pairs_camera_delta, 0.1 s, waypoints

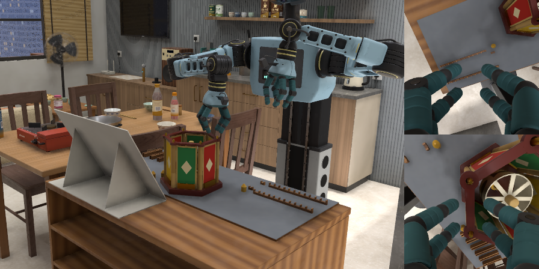R 37 -22 1572, -9 97 24, -93 0 -36, 30, tips 18 -24 131, 19 23 131, -19 23 131, -19 -24 131. L 232 -101 1407, -17 97 18, -45 -24 86, 24, tips 19 20 131, 19 -20 131, -19 -20 131, -19 20 131. Base. Camera 590, 2 -97 -25

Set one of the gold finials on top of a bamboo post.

R: position x=-5 y=-30 z=-5 rotation rx=+0.2 ry=+0.0 rz=-0.6 grip=+1 thumb thumb_x=+0 thumb_y=+0 thumb_z=+0 index index_x=+0 index_y=+0 index_z=+0 middle middle_x=+0 middle_y=+1 middle_z=+1 ring ring_x=+0 ring_y=+1 ring_z=+0 | L: position x=+0 y=+0 z=+1 rotation rx=-0.2 ry=+0.2 rz=+0.4 grip=-1 thumb thumb_x=+0 thumb_y=-1 thumb_z=+0 index index_x=+0 index_y=+1 index_z=+0 middle middle_x=+0 middle_y=+1 middle_z=+0 ring ring_x=+0 ring_y=+0 ring_z=+0 | base forward=+0 left=+0 turn_left=+0.0
